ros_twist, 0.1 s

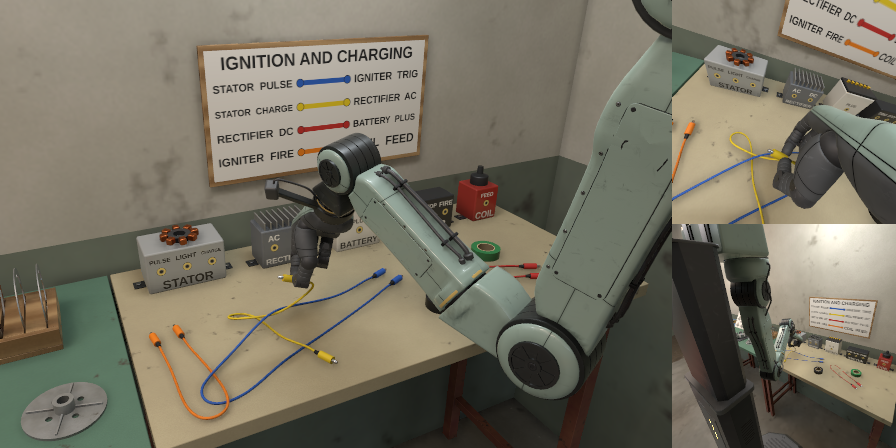R 535 162 81, -8 27 -96, 91 -37 -18, 0, tips 22 45 127, 25 68 130, 8 54 77, -13 51 68. Base. Camera -187 502 562, 79 -45 -42, -49 -87 1

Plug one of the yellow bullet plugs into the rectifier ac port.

twist: {linear: {x: 0.089, y: -0.030, z: 0.001}, angular: {x: 0.19, y: 0.02, z: -1.16}}
gripper: {position: 0.000}
thumb: {thumb_x: 0.000, thumb_y: 0.000, thumb_z: 0.000}
index: {index_x: 0.000, index_y: 0.000, index_z: 0.000}
middle: {middle_x: 0.000, middle_y: 0.000, middle_z: 0.000}
ring: {ring_x: 0.000, ring_y: 0.000, ring_z: 0.000}
cmd_vel: {linear: {x: 0.000, y: 0.000}, angular: {z: 0.00}}
